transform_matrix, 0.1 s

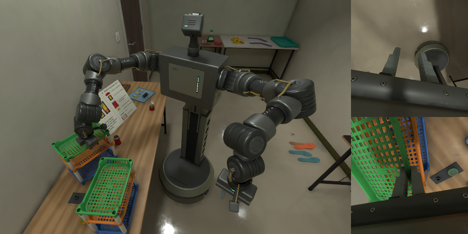R 623 -302 238, -5 -31 -95, 14 94 -32, 9. L 577 413 336, 0 1 -100, -13 -99 -1, 36. Base. Camera 907 378 943, -66 -38 -65, -50 87 1
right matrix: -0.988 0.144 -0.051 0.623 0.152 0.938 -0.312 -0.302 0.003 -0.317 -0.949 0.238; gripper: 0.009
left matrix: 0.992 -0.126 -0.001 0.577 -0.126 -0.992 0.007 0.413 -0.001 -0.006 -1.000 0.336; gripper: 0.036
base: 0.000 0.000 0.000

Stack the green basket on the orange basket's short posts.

right matrix: -0.988 0.145 -0.050 0.623 0.153 0.939 -0.308 -0.302 0.002 -0.312 -0.950 0.238; gripper: 0.030
left matrix: 0.992 -0.126 0.000 0.577 -0.126 -0.992 0.007 0.413 -0.001 -0.006 -1.000 0.336
